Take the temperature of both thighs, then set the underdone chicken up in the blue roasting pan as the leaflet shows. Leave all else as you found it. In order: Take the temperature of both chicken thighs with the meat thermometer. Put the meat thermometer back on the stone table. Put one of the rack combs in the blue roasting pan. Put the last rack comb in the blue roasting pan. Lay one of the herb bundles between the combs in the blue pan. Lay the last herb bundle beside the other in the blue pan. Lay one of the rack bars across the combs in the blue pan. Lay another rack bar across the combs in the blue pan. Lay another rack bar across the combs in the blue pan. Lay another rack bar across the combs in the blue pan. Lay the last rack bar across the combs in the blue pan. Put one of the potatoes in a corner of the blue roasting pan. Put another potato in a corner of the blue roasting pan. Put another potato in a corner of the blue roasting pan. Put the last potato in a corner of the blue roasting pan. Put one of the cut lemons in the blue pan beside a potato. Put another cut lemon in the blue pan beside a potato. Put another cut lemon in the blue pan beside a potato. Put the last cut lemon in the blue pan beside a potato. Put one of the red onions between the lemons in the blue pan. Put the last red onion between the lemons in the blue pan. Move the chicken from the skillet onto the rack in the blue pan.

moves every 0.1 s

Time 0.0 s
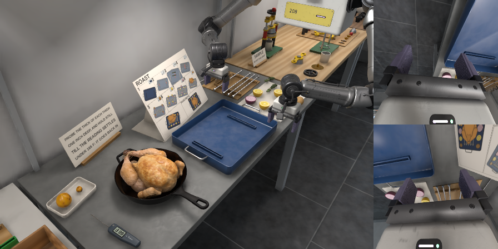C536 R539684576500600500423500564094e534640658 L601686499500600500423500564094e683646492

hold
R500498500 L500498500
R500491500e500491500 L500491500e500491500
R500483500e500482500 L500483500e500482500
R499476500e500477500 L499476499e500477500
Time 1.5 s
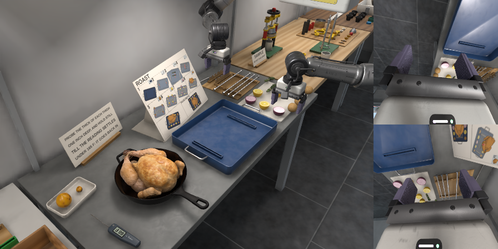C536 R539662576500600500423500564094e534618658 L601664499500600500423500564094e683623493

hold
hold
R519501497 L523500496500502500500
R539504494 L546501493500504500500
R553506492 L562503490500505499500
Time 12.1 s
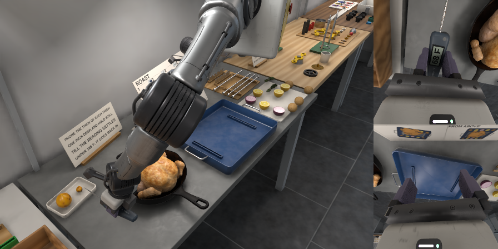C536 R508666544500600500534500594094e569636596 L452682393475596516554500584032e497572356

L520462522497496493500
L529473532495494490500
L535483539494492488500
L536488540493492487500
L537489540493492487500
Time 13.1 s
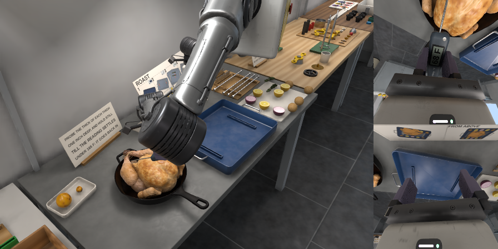C536 R508666544500600500534500594094e569636596 L485664430514599493531502595032e497586360

L536489540494492487500
L537488541494492487500
L537488541493492487500
L537488541493493487500e496547540
L536488541493492487500e486537542
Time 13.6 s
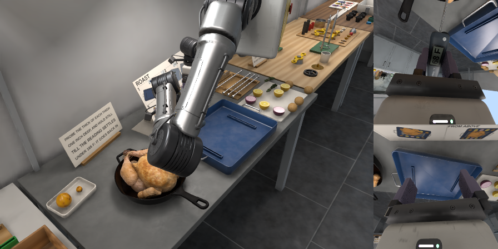C536 R508666544500600500534500594094e569636596 L506658453540591485518509598032e497613377

L535489540493492488500e478528543
L531493539493492488500e478523543
L524500535494493488500e480517539
L507512522496495492500e479504523
L490522508e483494507
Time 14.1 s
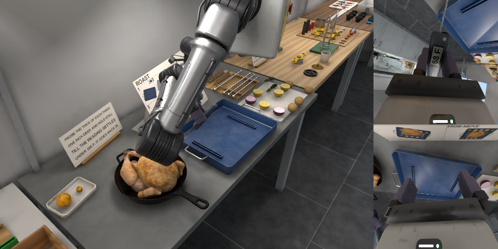C536 R508666544500600500534500594094e569637596 L517658470556580481509517598032e486623397

L484522499500499499500
L488516498
L494509499
L497504499
hold
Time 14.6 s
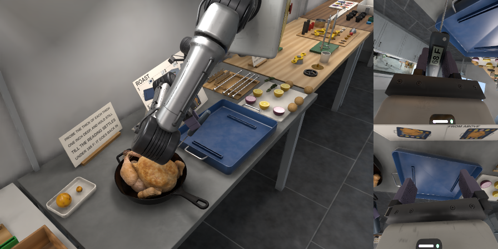C536 R508666544500600500534500594094e569636596 L512664469557580482509516598032e484621396

L499500500
hold
hold
L494508499499499500500
L488517497498499500500
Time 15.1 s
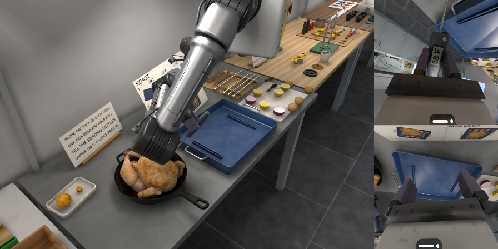C536 R508666544500600500534500594094e569636596 L511667469557580481508517598032e484621396

L485520497
L486518498
L489514499
L491511499
L493509499
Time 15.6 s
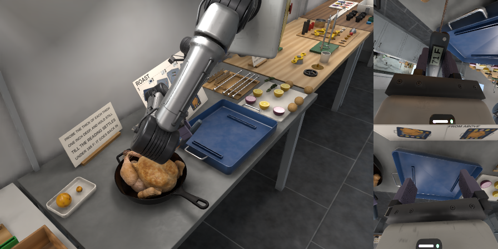C536 R508666544500600500534500594094e569636596 L505675468557580481508518598032e483621397

L493508499
L493509499
L493509499
L494507500
L496505500
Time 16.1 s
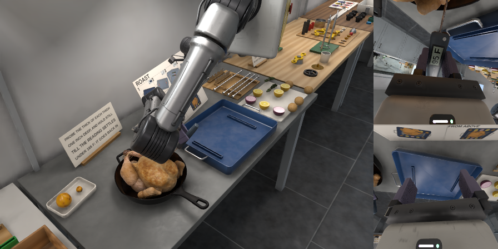C536 R508666544500600500534500594094e569636596 L502678468557580481508518598032e483622398

hold
hold
L499500500
hold
hold
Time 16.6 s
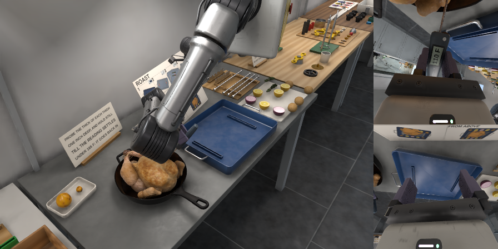C536 R508666544500600500534500594094e569636596 L501679468557580481508518598032e483622398

hold
hold
hold
hold
hold
